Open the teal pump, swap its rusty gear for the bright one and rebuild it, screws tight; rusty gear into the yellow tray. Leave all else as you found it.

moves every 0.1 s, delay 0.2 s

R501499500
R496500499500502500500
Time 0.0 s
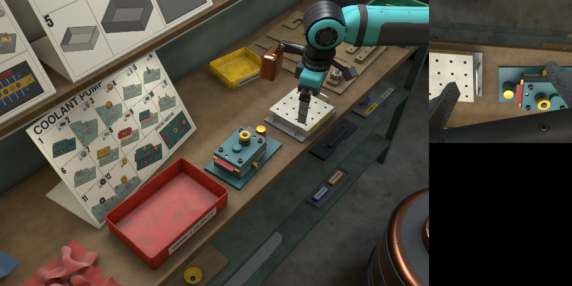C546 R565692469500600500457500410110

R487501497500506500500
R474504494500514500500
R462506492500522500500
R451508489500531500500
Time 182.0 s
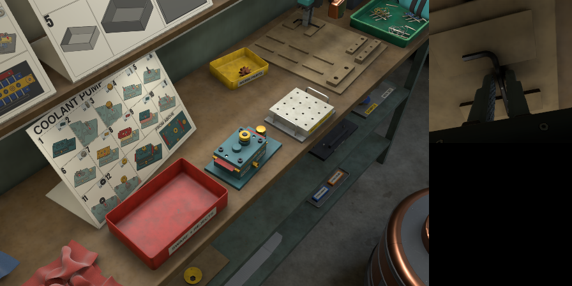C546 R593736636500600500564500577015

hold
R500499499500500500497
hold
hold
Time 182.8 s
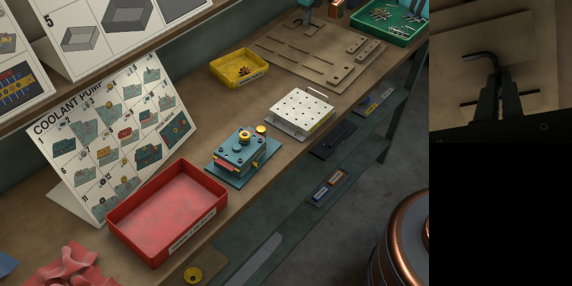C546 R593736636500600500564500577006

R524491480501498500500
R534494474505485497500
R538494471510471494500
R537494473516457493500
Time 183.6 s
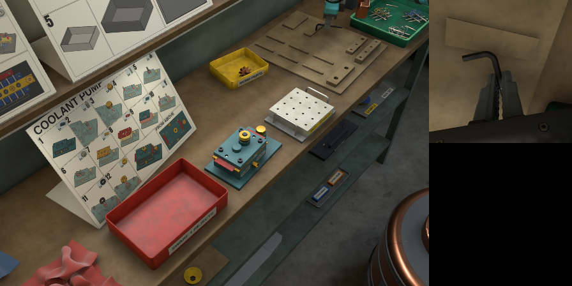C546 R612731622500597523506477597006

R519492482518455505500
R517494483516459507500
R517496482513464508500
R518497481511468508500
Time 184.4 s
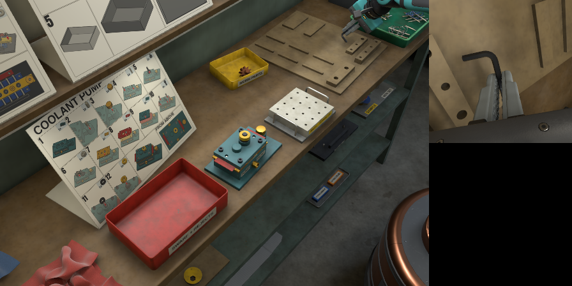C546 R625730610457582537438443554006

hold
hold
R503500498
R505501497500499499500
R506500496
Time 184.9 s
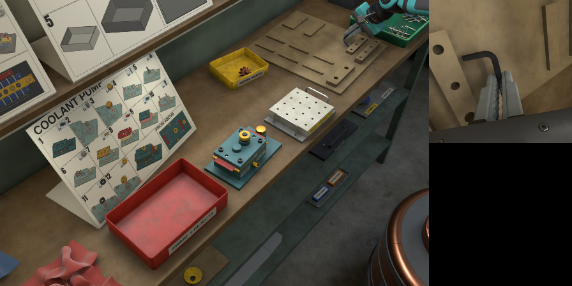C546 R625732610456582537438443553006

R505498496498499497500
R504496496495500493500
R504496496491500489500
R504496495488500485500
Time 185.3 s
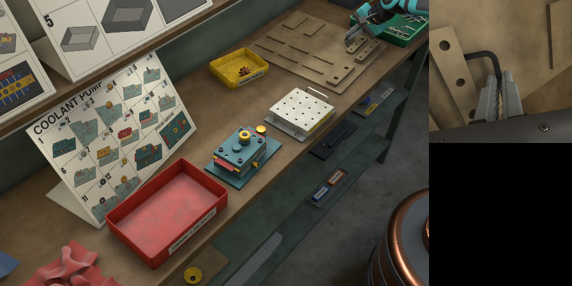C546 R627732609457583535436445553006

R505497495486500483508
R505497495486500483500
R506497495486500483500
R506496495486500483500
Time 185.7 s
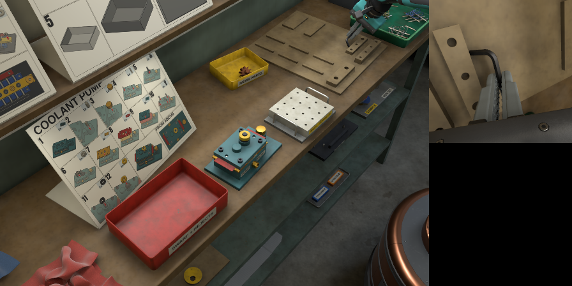C546 R628731608473594522428465560006

R505496495487499484500
R505497495489499486500
R505497495491500489500
R505498495
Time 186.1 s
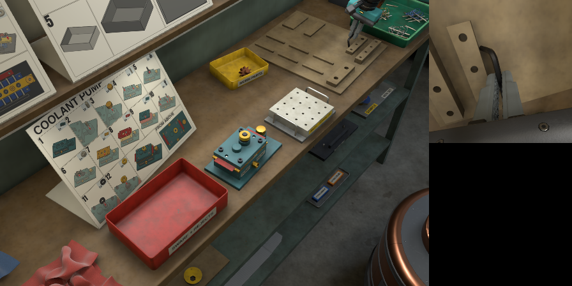C546 R630731606493600506423490563006

R504498496
R504498496
R504498496
hold
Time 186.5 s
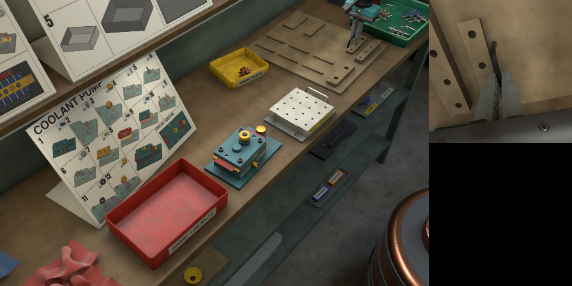C546 R631730605500600500423500564005

hold
hold
R500499499500499500490
R500498499
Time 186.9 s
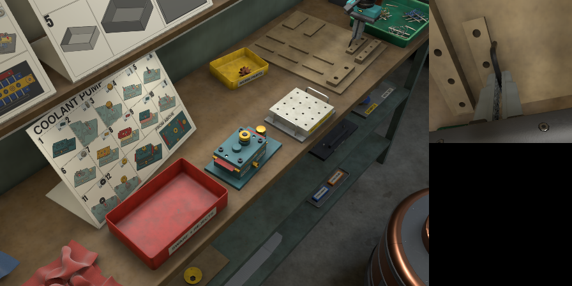C546 R632730605500600500423500564005

R498497500
R497495502
R495494503
R496493503
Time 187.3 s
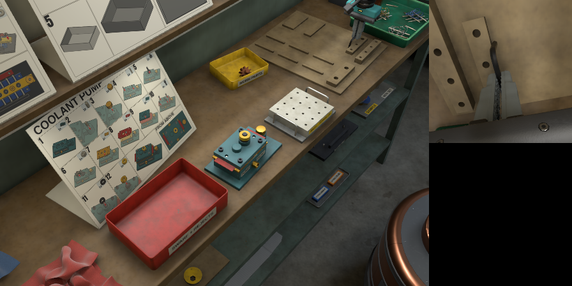C546 R632730605500600500423500563004

R497495501
hold
hold
R500498499
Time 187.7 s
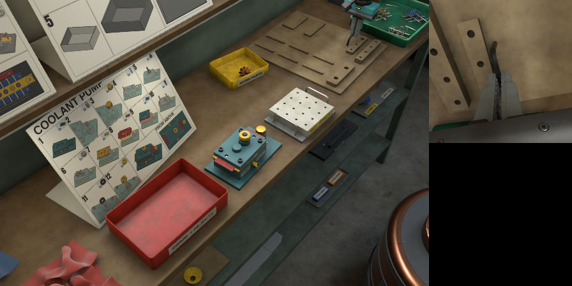C546 R630729606500600500423500563004

hold
R500497499
R501491499
R501481499
R500467499
R499457497
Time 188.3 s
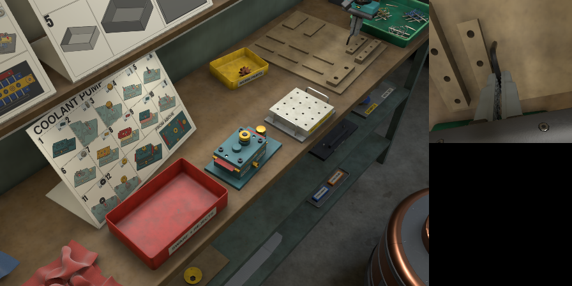C546 R630726606500600500423500563004

R495453492
R490457484500498500500
R479466473500491499500
R469475463500484499500
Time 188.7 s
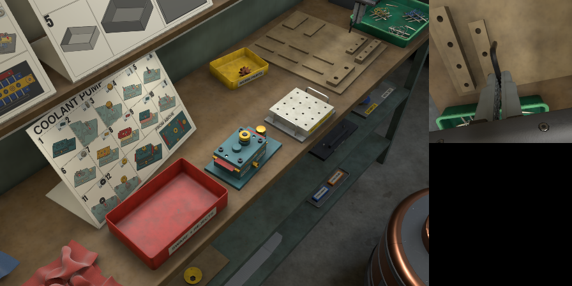C546 R628711604500600500422500563004

R459486453500478499500
R453493447499473500500
R450497443499469500500
R448498441500467500500
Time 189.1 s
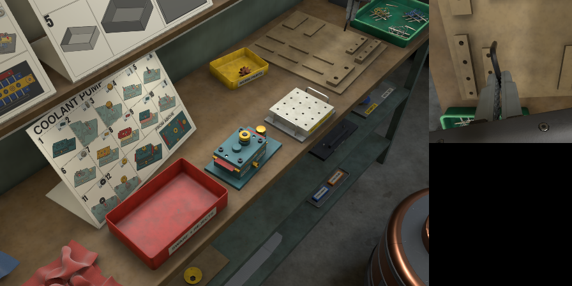C546 R615705589502600500409501542004

R447499440500465500500
R445499439500463500500
R444499438500461500500
R444499436500460500500
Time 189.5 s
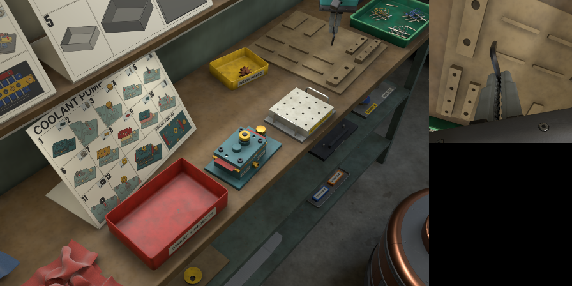C546 R596705569503600502400503501004

R445499433500459501500
R446499432500459501500
R447499430500458501500
R447499429500459500500
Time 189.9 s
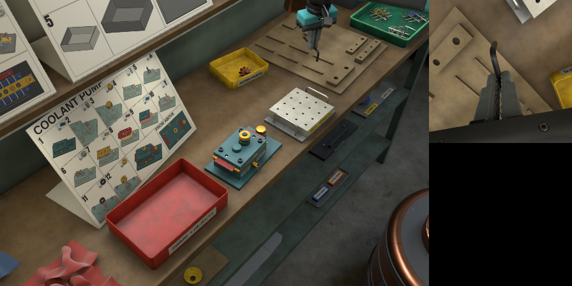C546 R576704546502600504412503452004

R448499428500459500500
R450499428500460501500
R452500427499461501500
R454499427499463501500
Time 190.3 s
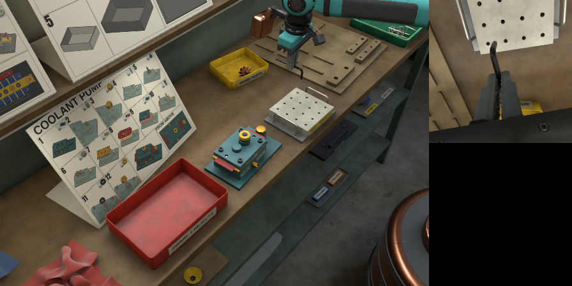C546 R557704520500600505447505415004

R455499427500465501500
R456500428500467501500
R457500428500469501500
R458499429499472501500
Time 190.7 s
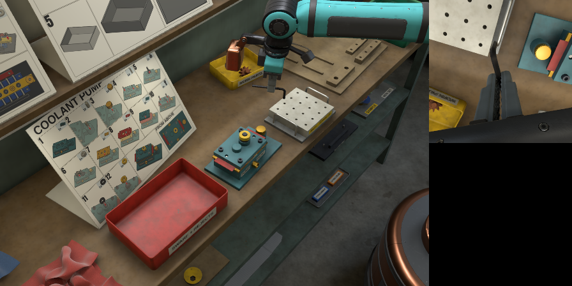C546 R541704494498600505489505401004

R459499432499479501500
R460499435499486501500
R461500440499493501500
R464502446
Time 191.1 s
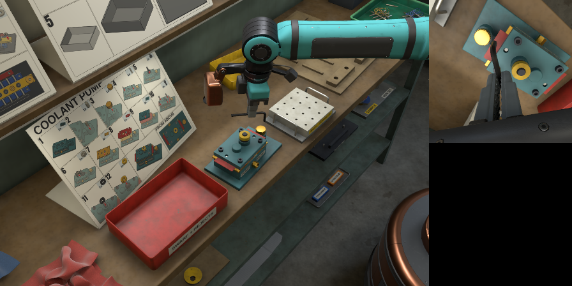C546 R526704470496600504517505402004

R472508458
R480513470
R489518484
R496520494
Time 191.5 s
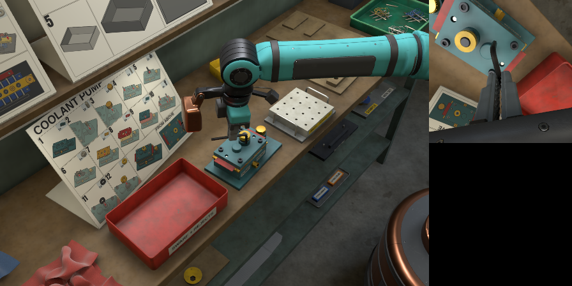C546 R514707453495600504519505402004

R500515499500500500500
hold
hold
hold
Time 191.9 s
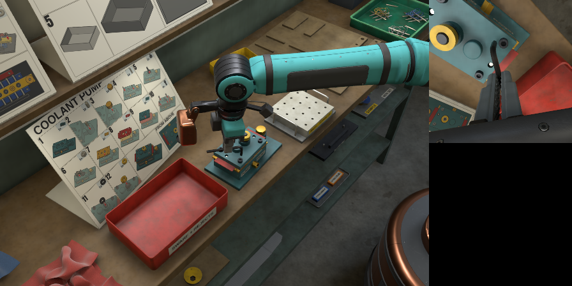C546 R513713451495600504519505402004

hold
hold
R502498501
R502498502
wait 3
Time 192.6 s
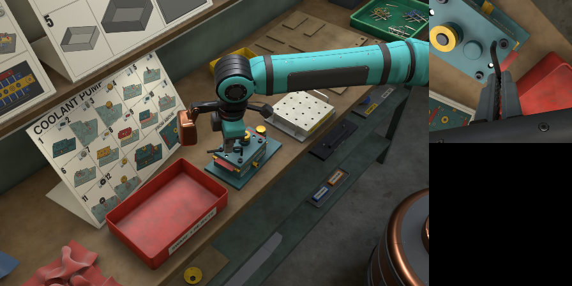C546 R513713452495600504519505402004

R500498497
R499499495499500501500
R498499492
R498499493498501502500
R499500495
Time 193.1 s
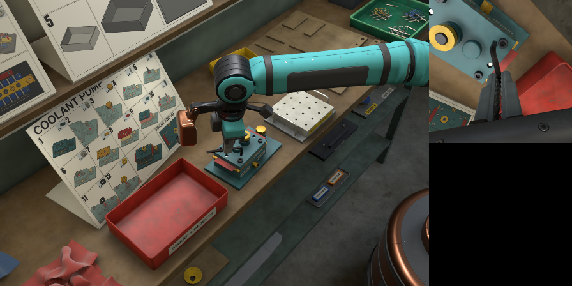C546 R513713450495600503519504402004

R501501498
hold
hold
hold
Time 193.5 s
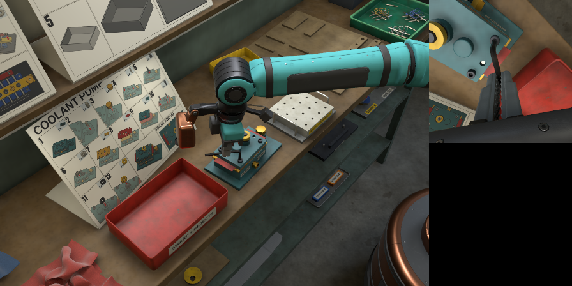C546 R512713449494600502518503402004

R501500501
R501502501500500500500
R501503501
R501504500500498500500
R501503499500497500500
R501501500500500501500
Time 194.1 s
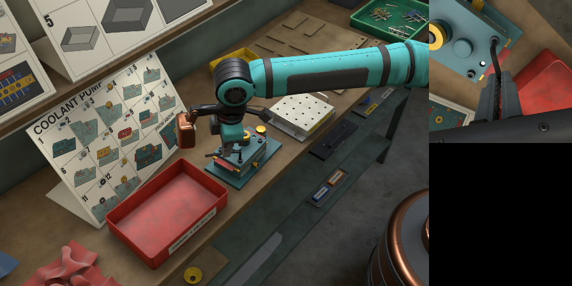C546 R512714449494600502519503402005

R501499502500504501500
hold
hold
R501499500501497500500
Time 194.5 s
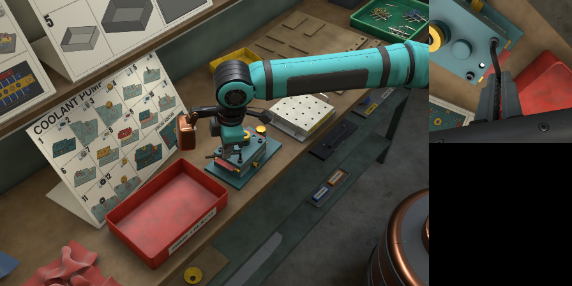C546 R512715449494600502517503402005

R501500500501495500500
R500500500500497500500
R500500501500501501500
hold
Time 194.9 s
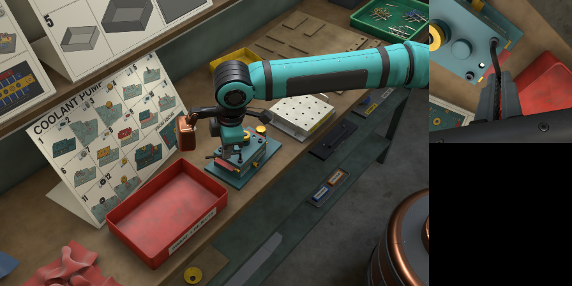C546 R512715448495600502520503402005

R501501501
hold
R501498500500500500500
R501498501
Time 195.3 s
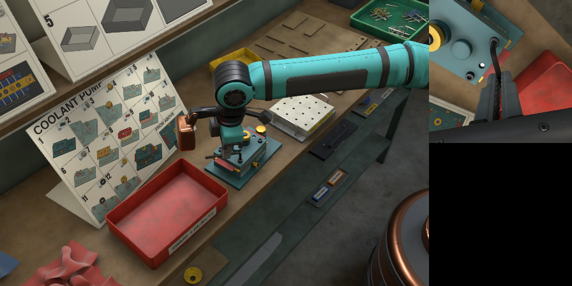C546 R512715449494600503519504402005

hold
hold
R501498501500500501500
hold
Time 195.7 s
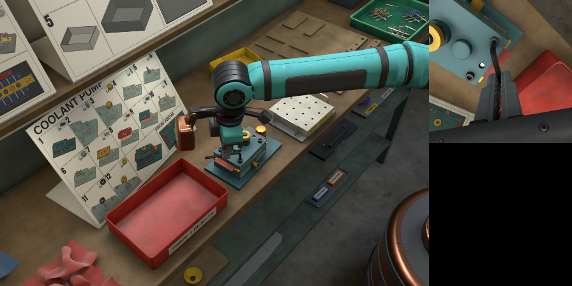C546 R512715449495600502518503402005

hold
R501498502500504501500
R501498504500511501500
R501498506500517501500
R501498507500519501500
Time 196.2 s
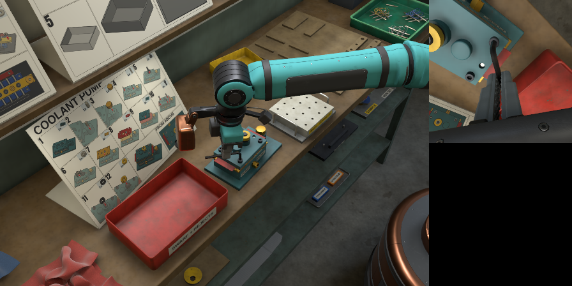C546 R512715449494600502516503401005

R501498508501520500500
R501498508501521500500
R502498508501521500500
R502498508500521500500
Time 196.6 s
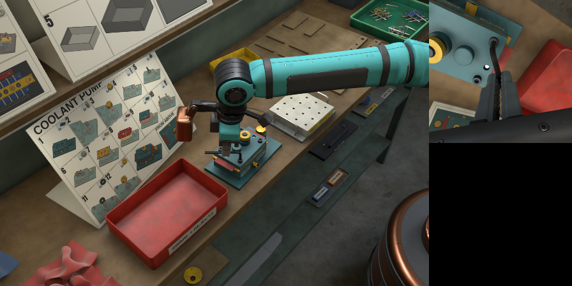C546 R512715451494600503493503400005

R503498508500521500500
R503498508501522499500
R503498508501522499500
R504498508501522499500
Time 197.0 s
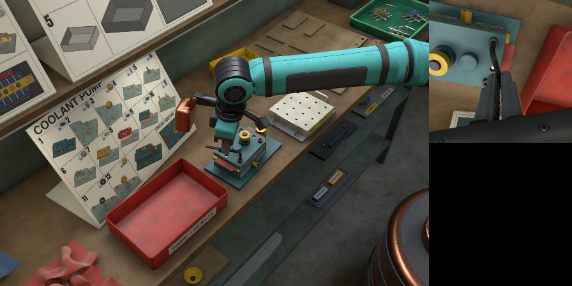C546 R512715453494600504469502405005

R504498507501518500500
hold
hold
hold
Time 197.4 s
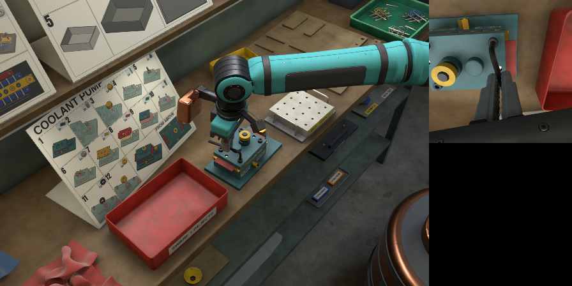C546 R513715455496600505449503414005

R501498502500502500500
R501498501500497500500
R500498499500492500500
R499498498501488500500
R499498497501487500500
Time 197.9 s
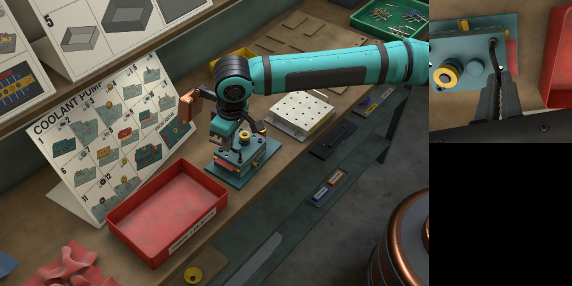C546 R513715455496600505451503413005

R499498498500490500500
hold
hold
hold
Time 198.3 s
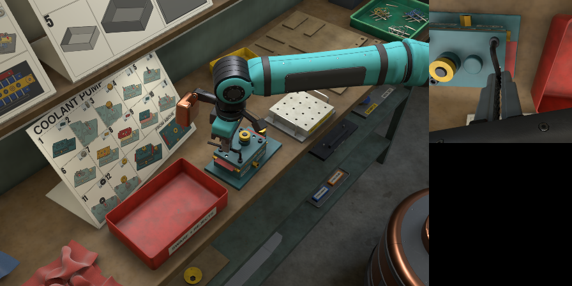C546 R513715454496600505463503407004

R501491501
R501483501
R502474504500504501500
R504471508500509501500
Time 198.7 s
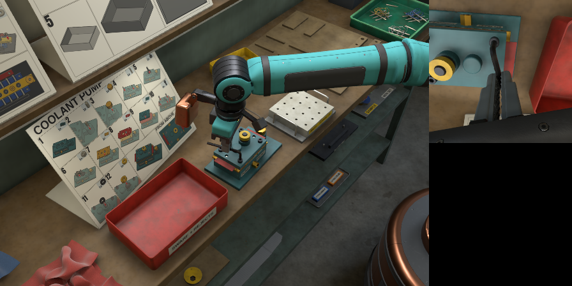C546 R513714454496600505463503407004

R506476520500516500500
R509484532500523500500
R514493548500533500500
R519496559500542500500
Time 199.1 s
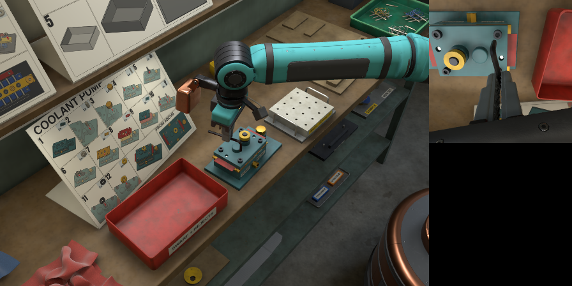C546 R514705458496600505451503413004

R521498561500544500500
R520500555500539499500
R516507540501530499500
R512514527501521499500
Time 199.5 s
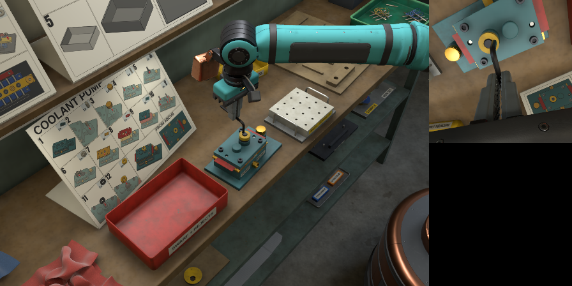C546 R520704478499600506416502446004

R507520513501512500500
R504520506
R502514502
hold
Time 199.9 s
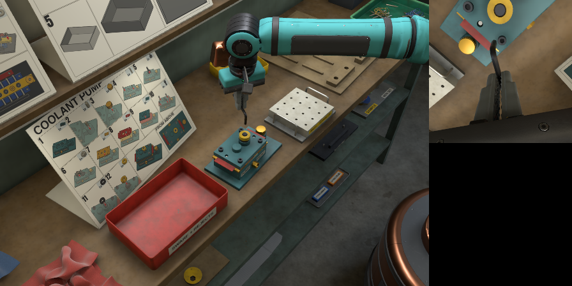C546 R523710487501600507405503469004

hold
hold
R498498500500501500500
R496499501500502500500
R494499501500502500500
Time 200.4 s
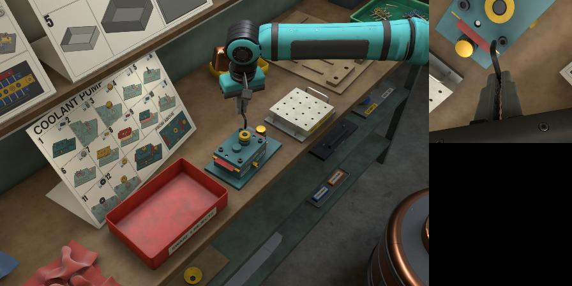C546 R523713487501600507405503469004

R495500502500502500500
R497500501
R499501501500501500500
hold
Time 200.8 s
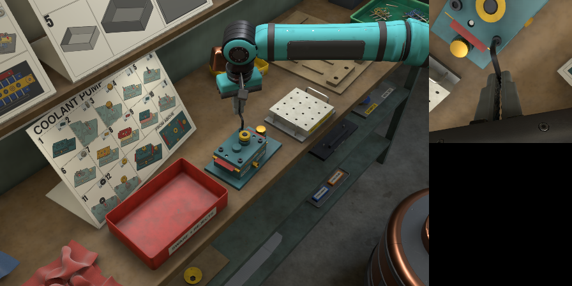C546 R521713488501600507404503472004

hold
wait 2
R502500500
R502501501
R501501500500498500500
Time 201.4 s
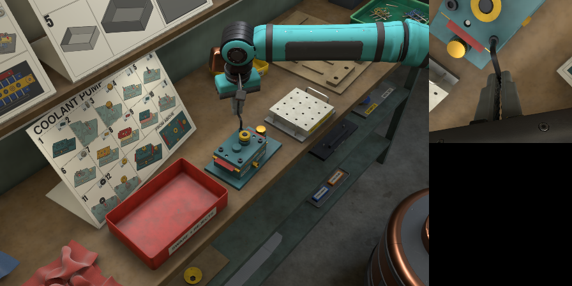C546 R521714488501600507404503472004

R500500500500497501500
R501500500500500501500
R503501501500504501500
hold
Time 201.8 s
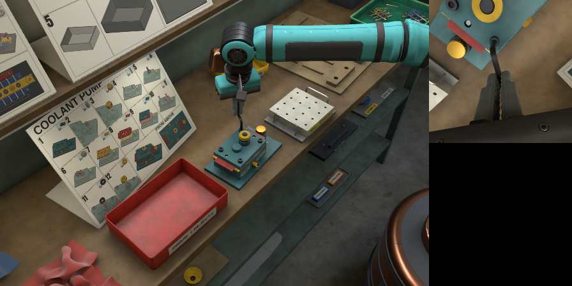C546 R521714488501600507405503470004

hold
R500499501501498500500
R499499501501495500500
R500499501500497500500
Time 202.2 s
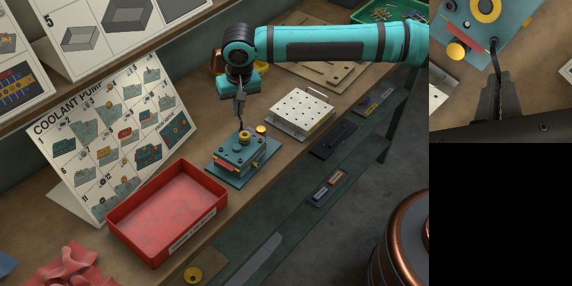C546 R521715488501600506404502474004

R501499501500501500500
R502500501
hold
hold
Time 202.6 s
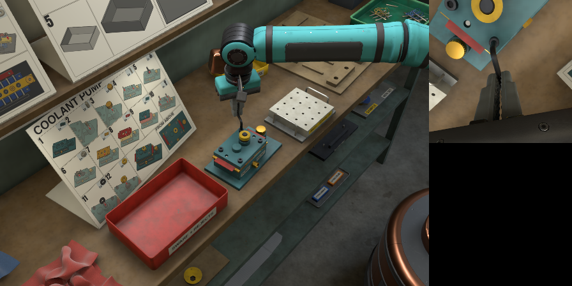C546 R521715488501600506404503472004

R501501501
hold
hold
R501498500
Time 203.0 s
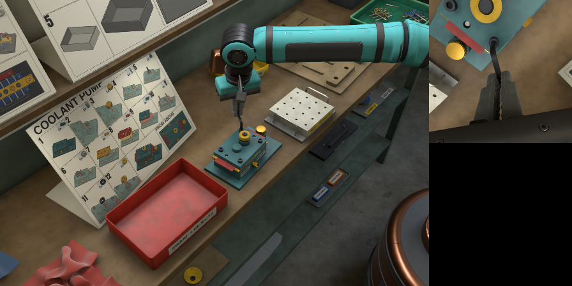C546 R521715488501600506404503472005

hold
hold
hold
hold
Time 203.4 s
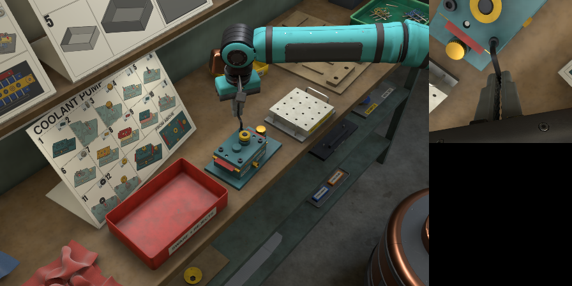C546 R521715488501600507404503472005

hold
R504498502500508501500
R507498502500515501500
R509498502500520500500
R509498502500521500500
R509499501500521499500
